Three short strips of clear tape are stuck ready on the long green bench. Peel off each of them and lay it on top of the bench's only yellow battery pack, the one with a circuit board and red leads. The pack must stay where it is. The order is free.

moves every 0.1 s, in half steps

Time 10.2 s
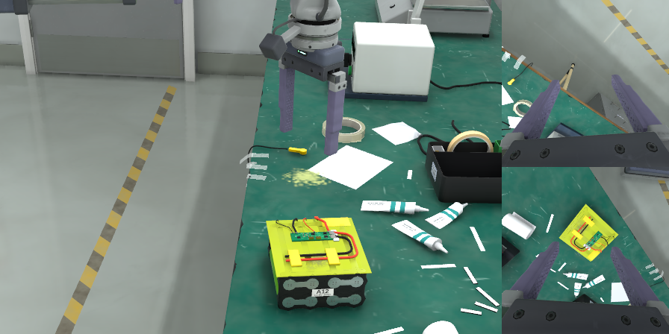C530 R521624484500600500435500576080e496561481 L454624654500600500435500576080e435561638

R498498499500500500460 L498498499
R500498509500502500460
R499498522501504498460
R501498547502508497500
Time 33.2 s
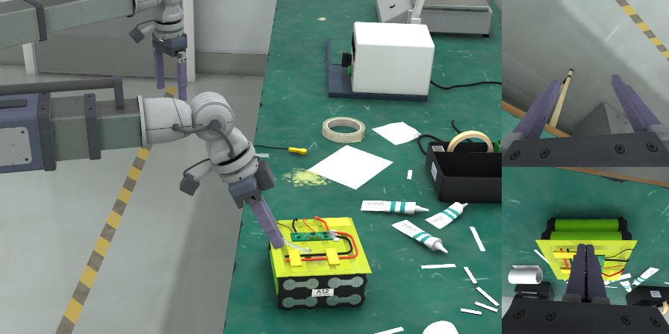C530 R513675494544590499503500600001e461619489 L456682654501600501437500578080e435619637

R509472500498502476500 L545496498508516491460
R519462504497506469500 L565496495511524485500
R529454505497510464500 L578494489511526481460
R536448505497512464500 L586490482512528479460
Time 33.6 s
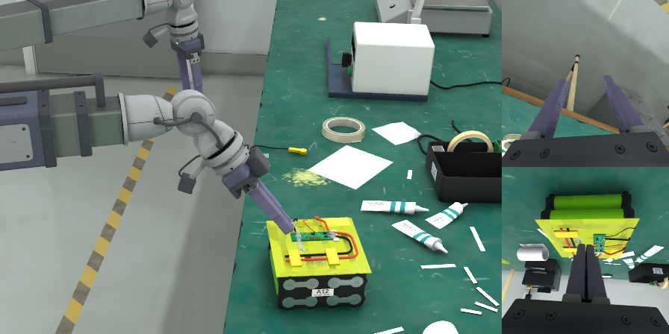C530 R518667494564577494509500600001e454619491 L470681652513599507451500587051e441619633

R537444500497512464500 L591488478512530479460
R533440498497512464500 L590486471510530478460
R528438495495514465500 L589484465508528477461
R523438497494512467500 L590480459507530476500
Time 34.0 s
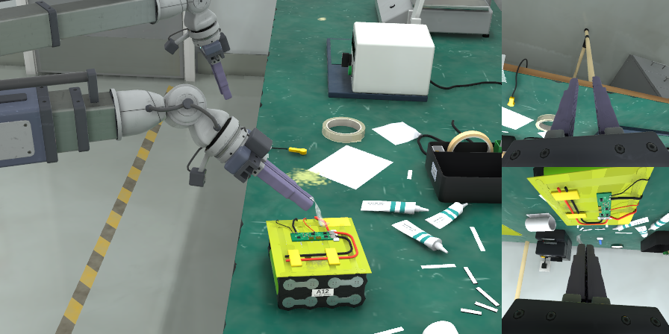C530 R525655494580558485518500598001e451619495 L490678645531595509472500596017e449619626

R516448495494510474500 L588480453507530476500
R507462495494506483500 L585478447504528477500
R504478498481494494500 L582476441502528476500
R500490500465480505500 L580472435502528476500
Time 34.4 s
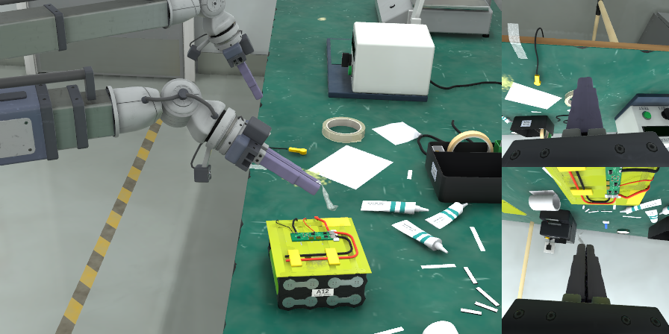C530 R527649493586548480517509598001e450619497 L509674633548588503493500600000e456619620

R498496499447470512500 L580470428500530475500
R498498499435464514500 L577468421499530477500
R498498499431462516500 L571468416498530476500
R498498499431462516500 L565468410497530477500
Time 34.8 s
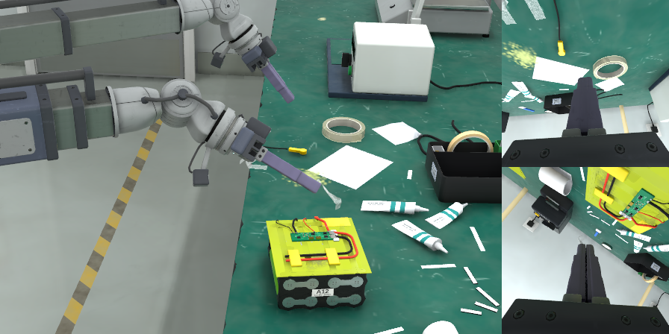C530 R527649493586548480489554583000e449619497 L526668616562578490516500599000e464619612

R498498499429462515500 L553474406496532482500
R500496500429460515500 L545478399496534486500
R499498502429462515500 L535482393496534491500
R497498501429462515500 L529484388497536494500
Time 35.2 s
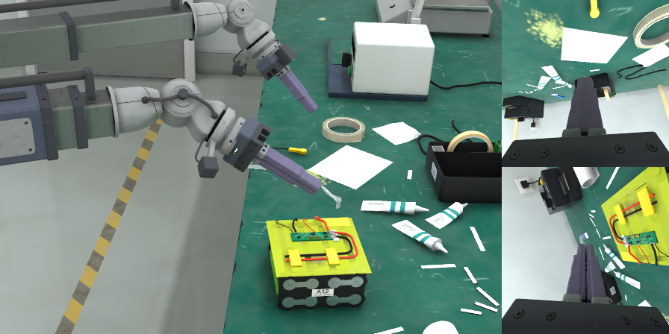C530 R527649493586548480462584538000e449619497 L535664593564572472540500592000e471619602

R498498499431462516500 L522486388497538494500
R498498499429460515500 L517486385497538494500
R500498500429460515500 L512486385494538494500
R499498502429460515500 L508486385494536494500
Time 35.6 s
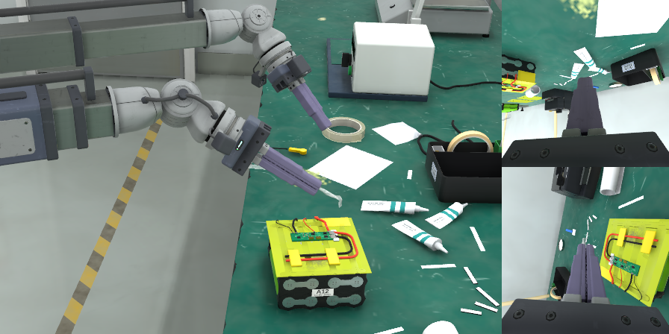C530 R527649493586548480449583479000e449619497 L539662568556568453564500577000e479619591

R499498502429460515500 L501486388494536494500
R497496501429462515500 L494486393494536494500
R498496499429462515500 L490484391494538494500
R498498499429460515500 L487484394493538496500
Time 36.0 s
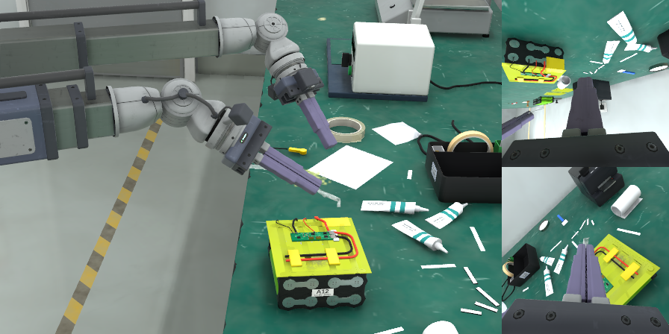C530 R527649493586548480454552428000e450619497 L538659544544564437583500556000e485619579

R498498499428460517500 L482484393493536496500
R499498502431462516500 L477484395493536496500
R499496502442466513500 L471484396492538498500
R497496501456474509500 L468484402492538498500
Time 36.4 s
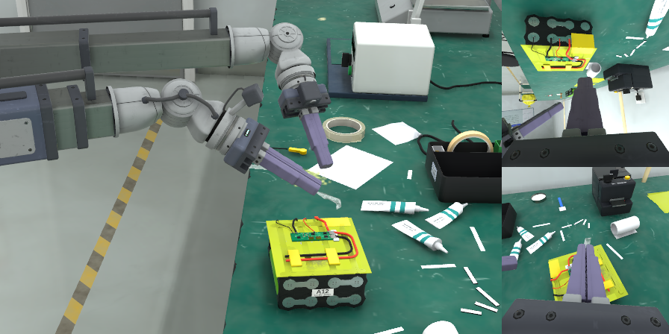C530 R527649493586548481474508404000e450619497 L533656522525560424595500532000e491619567

R497498501474486506500 L468486411492536498500
L466486421494532499500
L473488441496524500500
R498496499500500500500 L481490464497516501500
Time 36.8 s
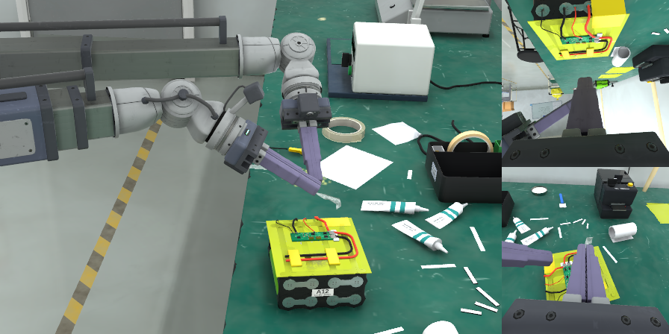C530 R527649493586548480477500403000e449619497 L527655507509556418599500511000e496619556

L488492484
hold
hold
L499498502
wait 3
R498496503
L496496502
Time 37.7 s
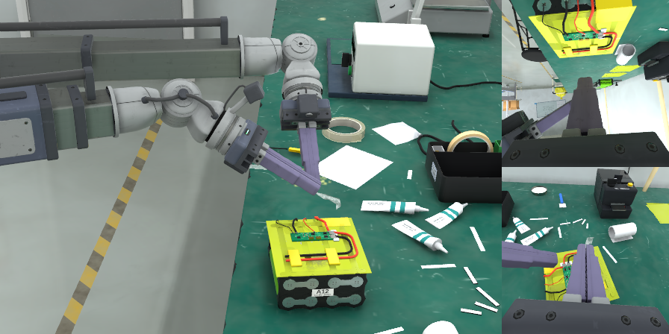C530 R527649493586548480478500403000e449619497 L526654505507556418600500509000e496619554

hold
hold
hold
R500498500505500498500
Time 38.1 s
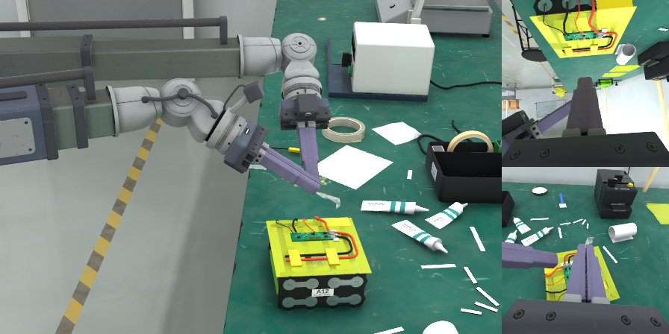C530 R527649493586548480478500403000e449619497 L526654505507556417600500509000e496619554

R503498499514500496500
R504498500524502495500
R506498501531504494500
R506496501535504495500
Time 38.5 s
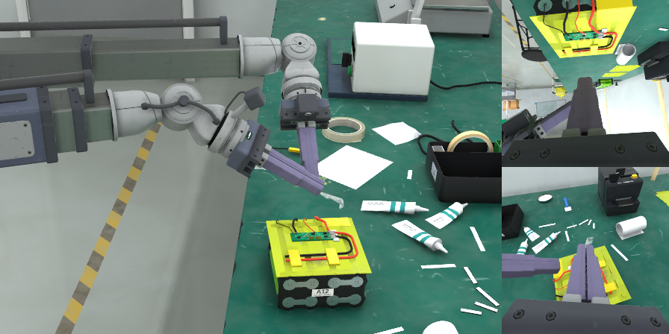C530 R528649493587548488476520405000e450619494 L526654505507556417600500509000e496619554

R504496500537502496500
R503498502537502496500
R503498502536504497500
R501498503538504498500
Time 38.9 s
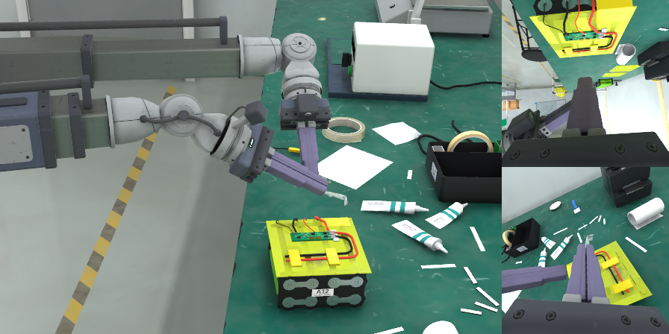C530 R530649493588548499474546415000e450619489 L526654505507556417600500509000e496619554

R499498502537502500500
R496496502537502500500
R495498502537504503500
R494498503536504505500
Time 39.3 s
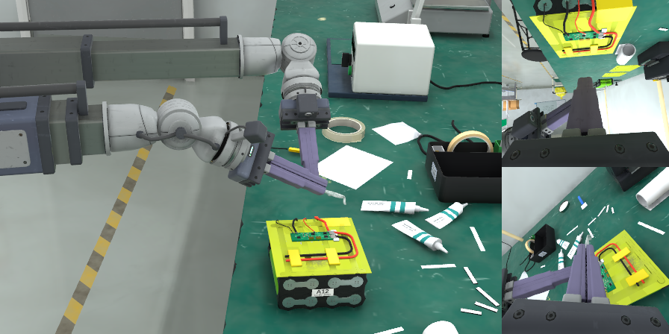C530 R529649493587548511471567432000e450619483 L526654505507556417600500509000e496619554

R495498502536502505500
R492498502538502506500
R490498501537504507500
R489498503535504508500
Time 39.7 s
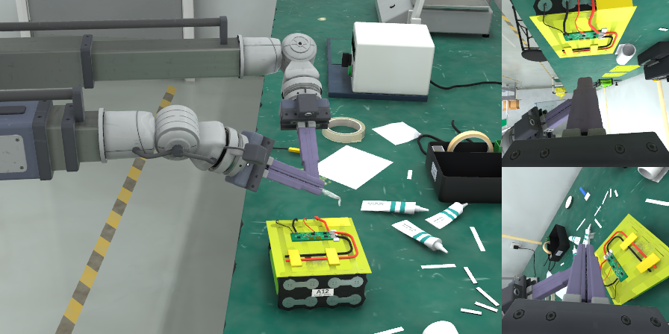C530 R528649494585548522466582454000e449619478 L526654505507556417600500509000e496619554

R487498502535502508500
R486498501535502511500
R486498501533504512500
R487498502526502510500
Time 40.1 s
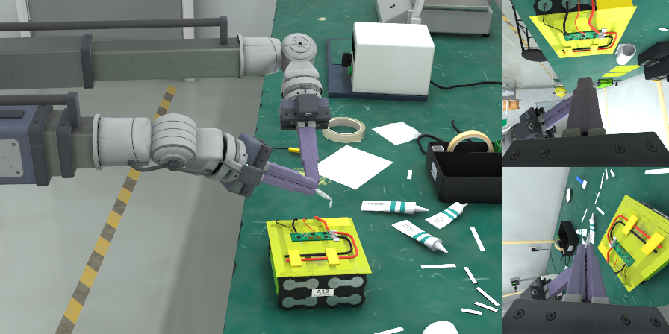C530 R525649494582548532458588476000e449619473 L526654505507556417600500509000e496619554

R490496501518502505500
R495496502508500502500
hold
R497498501500500500500
R497498501
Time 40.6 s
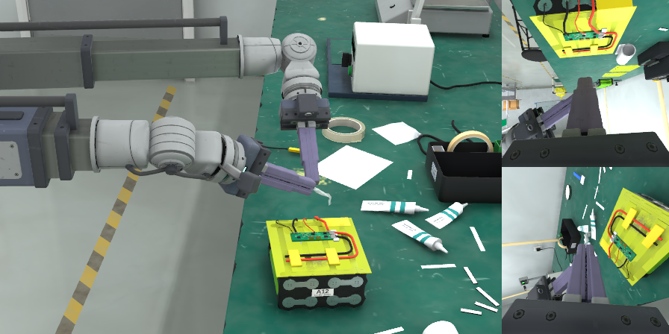C530 R524649494581548535456588481000e448619471 L526654505507556417600500509000e496619554

hold
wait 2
R499504502e500506500 L500504500e500506500
R499518502e500520500 L500518500e500520500
R499534502e500534500 L497534501e500534500
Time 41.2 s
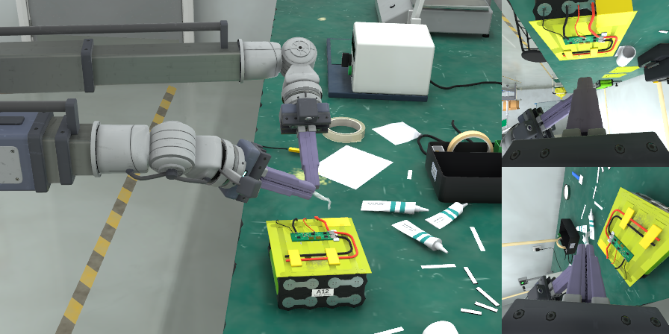C530 R524652494581548535456588481000e448621472 L526657505507556418600500509000e496621554

R497544501e500542500 L497544501e498542499
R497546501e500544500 L499546502e500544500
R497538501e500542500 L499538502e502542501
R500522500e500526500 L497522501498500499500e499526502
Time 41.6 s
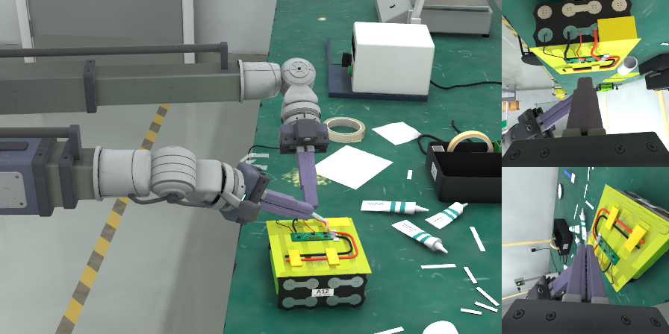C530 R524661494581548535456588481000e448630472 L526666505507556417600500509000e496630554

L497504501
hold
hold
hold
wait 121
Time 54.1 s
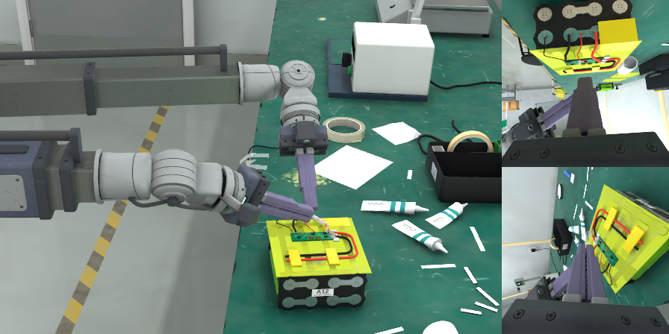C530 R524661494581547535456588481000e449631471 L526666505508556417600500509000e496631554

R498506503498500503500
R497516505497500510500
R498524508495500513500
R495528509493500517500
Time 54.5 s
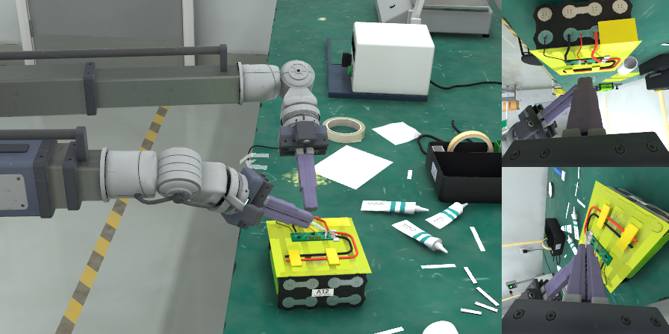C530 R524666495577554533450584479000e450631473 L526666505508556417600500509000e496631554

R493528505493500517500
R490524501494500515500
R487520499494500510500
R487516499495500509500
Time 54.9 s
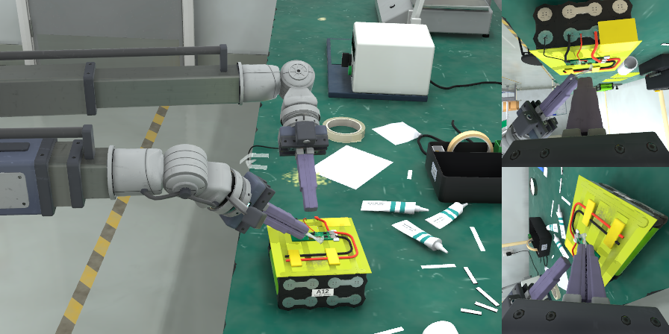C530 R522671495571563531442578475000e452631474 L526666505508556417600500509000e496631554

R488512500498500508500
R490508501499500506500
R493504501498500503500
hold
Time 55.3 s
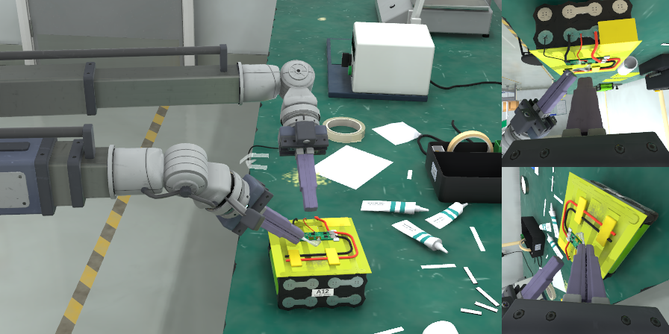C530 R521673495569566530439575474000e452631475 L526666505508556417600500509000e496631554

hold
hold
R502490501500500496500 L505498507500498500500
R503484502502500492500 L514498515500494500500
R505476503504500489500 L526496524500490500500
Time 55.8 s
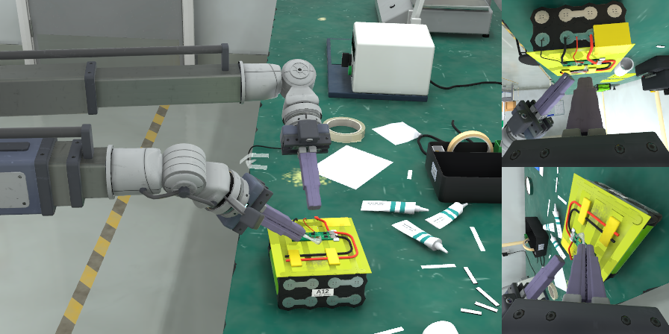C530 R521671495571563530442578475000e452631475 L528667507510556418599500512000e497631555

R511466504507500483500 L533496530500488500500
R522462510508500482500 L535496536501486498500
R531464518507500483500 L536496539501486498500
R537474523504500489500 L534496538500486500500
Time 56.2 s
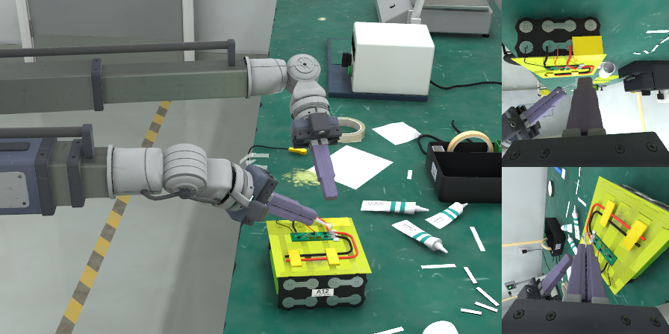C530 R527664498578553533452585479000e452631475 L536666515518556419598500522000e499631561

R540482527502500492500 L533496535500486500500
R541490530 L525496528500490500500
R540498532500500500500 L516496521500492500500
R542500535 L507496511
